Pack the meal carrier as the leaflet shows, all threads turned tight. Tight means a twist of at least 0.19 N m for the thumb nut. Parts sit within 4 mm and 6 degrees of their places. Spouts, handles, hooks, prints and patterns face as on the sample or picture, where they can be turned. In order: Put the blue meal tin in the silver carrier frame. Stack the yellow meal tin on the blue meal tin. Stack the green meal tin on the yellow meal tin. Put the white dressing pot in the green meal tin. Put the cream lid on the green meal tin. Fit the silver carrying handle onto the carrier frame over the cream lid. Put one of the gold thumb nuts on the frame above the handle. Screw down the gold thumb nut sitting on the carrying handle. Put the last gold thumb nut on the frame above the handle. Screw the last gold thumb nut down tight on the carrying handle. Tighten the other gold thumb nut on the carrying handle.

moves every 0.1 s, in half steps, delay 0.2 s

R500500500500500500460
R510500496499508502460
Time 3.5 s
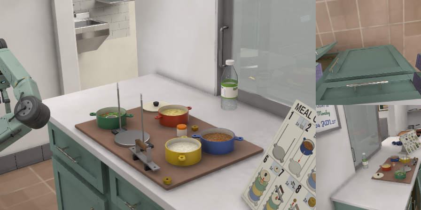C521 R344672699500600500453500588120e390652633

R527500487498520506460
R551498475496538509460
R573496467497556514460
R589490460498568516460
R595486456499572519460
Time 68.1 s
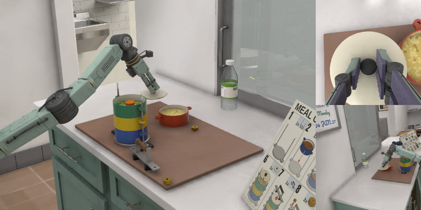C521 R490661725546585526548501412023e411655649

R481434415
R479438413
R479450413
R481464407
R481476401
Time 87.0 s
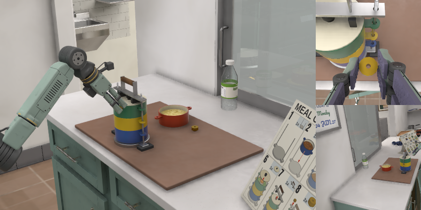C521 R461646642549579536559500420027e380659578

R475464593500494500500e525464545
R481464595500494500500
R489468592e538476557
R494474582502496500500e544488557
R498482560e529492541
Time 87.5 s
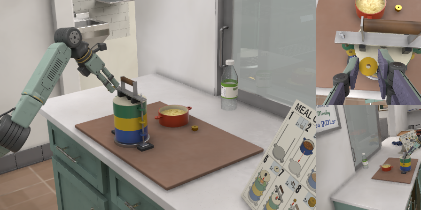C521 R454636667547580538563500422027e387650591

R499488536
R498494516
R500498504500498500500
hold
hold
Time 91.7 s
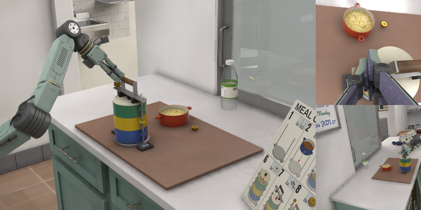C521 R461637681566574514546475415000e397648606

R482504509
R485504518
R497506526
R511506526
R523506517
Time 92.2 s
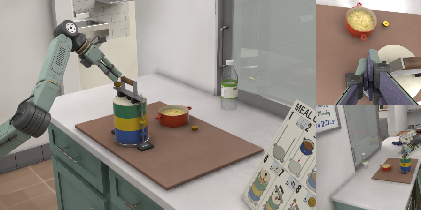C521 R458636684566574514546475415000e397647607

R528504503
R528504491
R517504479
R505506474
R491506474
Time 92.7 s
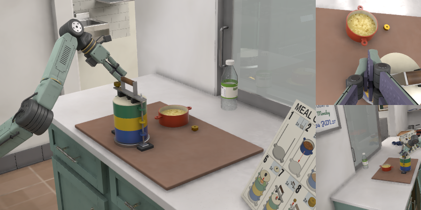C521 R463637684566574514546475415000e398647609

R481506483
R478506495
R478506509
R485506520
R495506528
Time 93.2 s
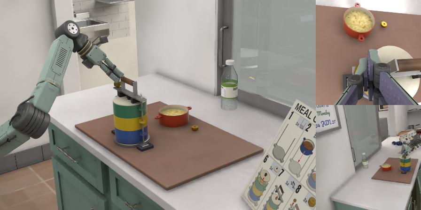C521 R459637681566573514546475415000e396648605

R511506526
R523506517
R528506503
R528506491
R517506479
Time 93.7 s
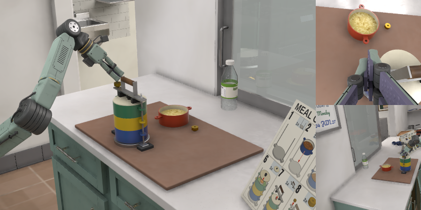C521 R461637686566574514546475415000e398646610

R507506474
R493506476e499512482
R481506481
R476506495
R476506509
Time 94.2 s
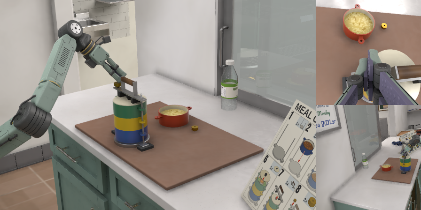C521 R461637681566574515546475415000e397649606

R487506520
R497506528
R511506526
R523506519
R528506503
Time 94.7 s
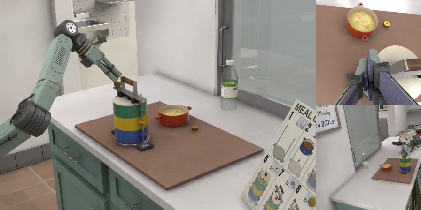C521 R459637685566574514546475415000e397647608

R528506491
R519506479
R507506472
R493506474
R481506483
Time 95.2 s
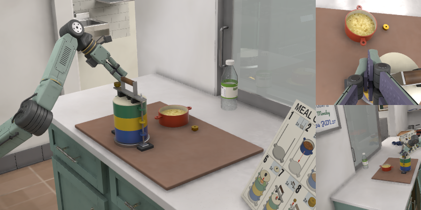C521 R463637683566574514546475415000e398648608

R476506497
R476506509
R485506520
R497506526
R511506526
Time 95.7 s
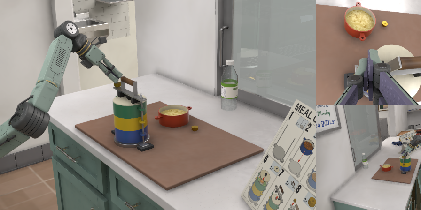C521 R458637682566574514546475415000e396647606

R523506519
R528506505
R526506491
R517506479
R507506472e501514482
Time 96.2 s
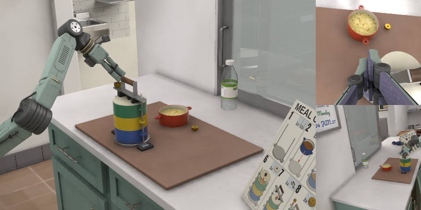C521 R462637685566574514546475415000e398647609

R493506476
R486506484
R486506490
hold
hold
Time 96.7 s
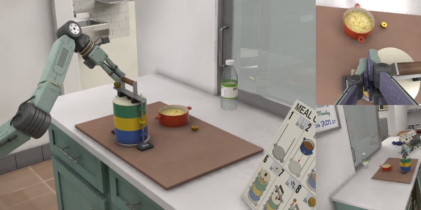C521 R461637681566573515546475415000e397648605

hold
R492504504
R482504511
R485504520
R495506526
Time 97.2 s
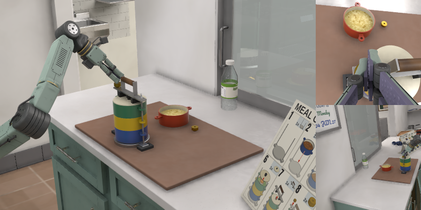C521 R459637681566574514546475415000e397648605

R511506524
R523506517
R528506505
R528506491
R519506479
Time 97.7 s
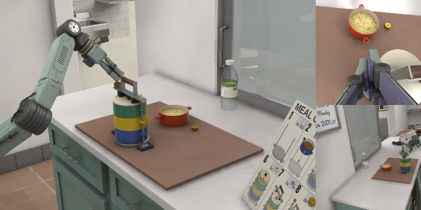C521 R461637686566574514546475415000e398647610

R507506472
R493506474
R481506481
R476506495
R478506509
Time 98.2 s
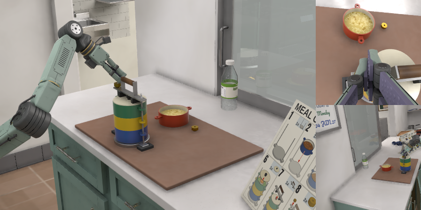C521 R461637681566574515546475415000e397648605

R487506520
R495506528
R511506526
R523506519
R528506503
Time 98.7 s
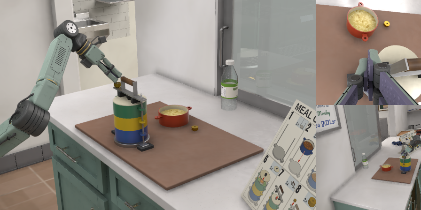C521 R459637685566574514546475415000e397646608

R526506489e508510502
R517506479e506514492
R507506474
R493506474
R483506482
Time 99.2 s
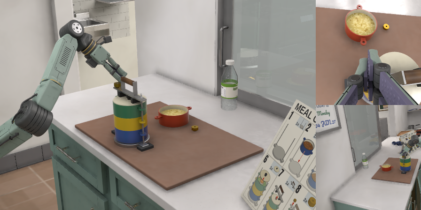C521 R463637683566574515546476415000e398648608

R478506495
R476506509
R487506518
R497506524
R503506518
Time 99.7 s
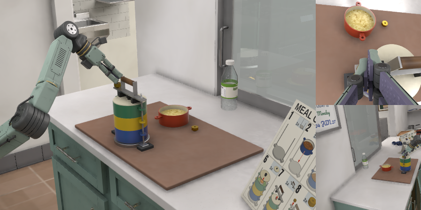C521 R458637682566574514546475415000e396648606

hold
hold
hold
R502492506500500502539
R502482512502498502500
R503480526504492502500
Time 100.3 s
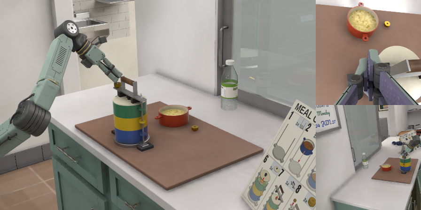C521 R458637684566574514546475415000e397646608

R505486540504486502500
R505506548504482504500
R503524548504482506500
R503526534504486504500
R501520520
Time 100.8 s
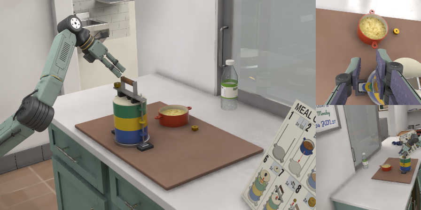C521 R459635694561576523556479420031e400647614

R500512508502496500500
hold
R500500500
hold
B501499500
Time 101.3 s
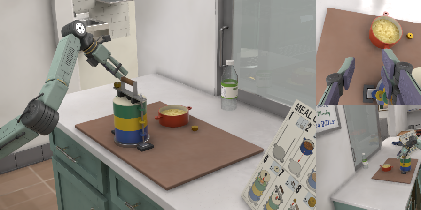C521 R460639698559576528561481423039e402649614

B504495503
B511489507
B519481512
B526473516
B531467519
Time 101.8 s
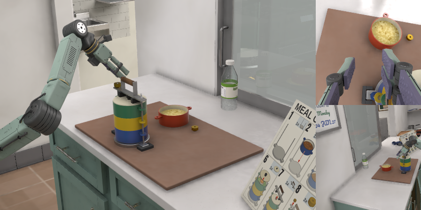C521 R463639698559576529562481424039e407649612

B533465520
B534464521
B535464522
B532467520
B528471517
